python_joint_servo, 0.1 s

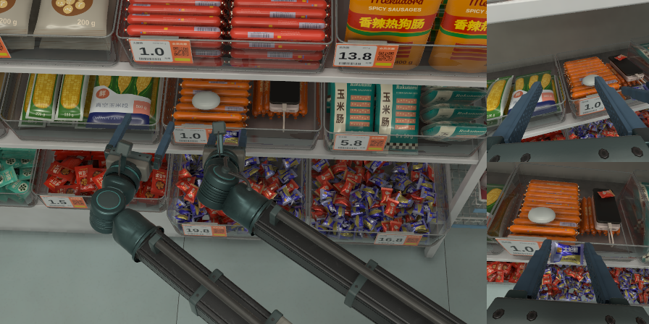R joints -56 182 182 -49 -64 -110, 669 462 785, 81 -2 -59, -3 -100 -1, 49. L joints 53 103 113 71 -65 99, 645 622 855, 94 -17 -29, -18 -98 1, 80. Torso joints 437. Camera -100 363 2168, 45 4 -89, 5 -100 -2
right.servo_j([-0.979, 0.182, 0.182, -0.854, -1.119, -1.925])
right.gripper.move(0.049)
left.servo_j([0.924, 0.103, 0.113, 1.241, -1.129, 1.722])
left.gripper.move(0.080)
torso.move(0.437)

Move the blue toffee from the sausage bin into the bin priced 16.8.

right.servo_j([-0.994, 0.179, 0.179, -0.857, -1.132, -1.915])
right.gripper.move(0.045)
